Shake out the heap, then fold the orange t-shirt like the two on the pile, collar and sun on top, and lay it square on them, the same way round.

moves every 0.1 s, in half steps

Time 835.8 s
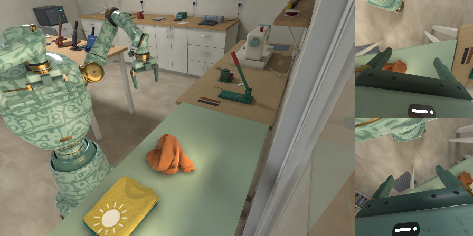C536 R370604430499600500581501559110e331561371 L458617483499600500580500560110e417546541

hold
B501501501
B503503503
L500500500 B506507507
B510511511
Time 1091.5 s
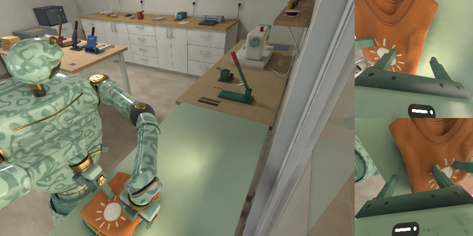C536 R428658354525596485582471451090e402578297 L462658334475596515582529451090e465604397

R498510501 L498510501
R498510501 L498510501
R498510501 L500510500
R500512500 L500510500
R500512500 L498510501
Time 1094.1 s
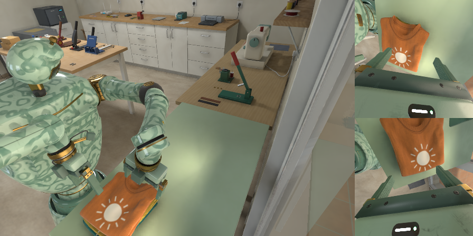C536 R426633342524596486583472451110e381566287 L470634346477596513583526451110e475589411

R489476461501500502500 L521474552498500496500
R486478460501500502500 L520474554498500496500
R487478458501502502500 L521476556498500496500
R485480457502502504500 L520480561498500496500
R484480455 L522482565498500496500
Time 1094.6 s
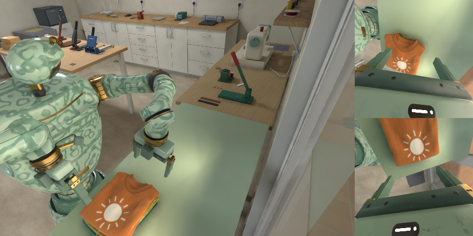C536 R422628331522597488583475450110e367567281 L476627361481598511584522451110e482585427

R483482453499500503500 L521482567498500496500
R482484451499500503500 L520484572498500496500
R479486448502500504500 L522486575498500496500
R478488446 L523488577498500496500
R478490446499500503500 L522490580498500494500
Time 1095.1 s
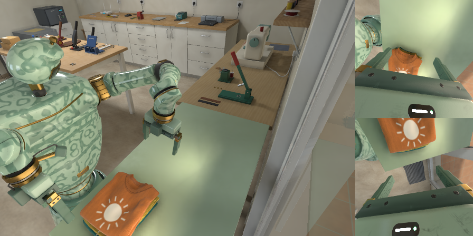C536 R417624318520598490584478451110e352571277 L482624381484598508585518450110e486583448

R477492444499500503500 L522492586
R475494443499502503500 L523494590500500496500
R474496446500502504500 L523496583500500496500
R484498466 L515498552
R495500487500500500500 L506500519
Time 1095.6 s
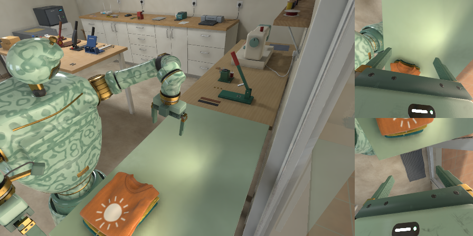C536 R411622305517598490584480450110e339577275 L487622401488599507586514450110e485584468

hold
L500500500500500500500
hold
R499498503
hold
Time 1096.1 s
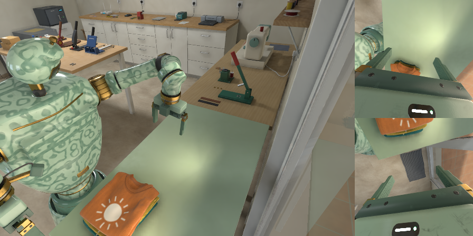C536 R411623304517598490584480450110e339577275 L488623402488599507585514450110e485584468

hold
hold
hold
hold
hold
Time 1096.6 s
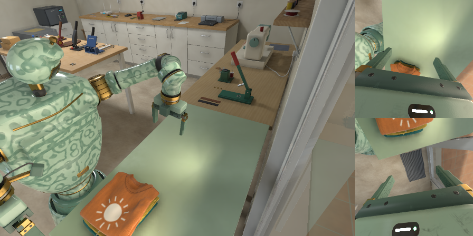C536 R411623304517598490584480450110e339577275 L488623402488599507585514450110e485584468

hold
hold
hold
hold
hold
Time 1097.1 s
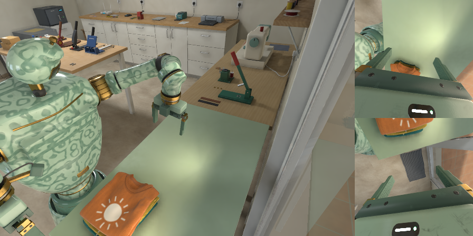C536 R411623304517598490584480450110e339577275 L488623402488599507585514450110e485584468

done
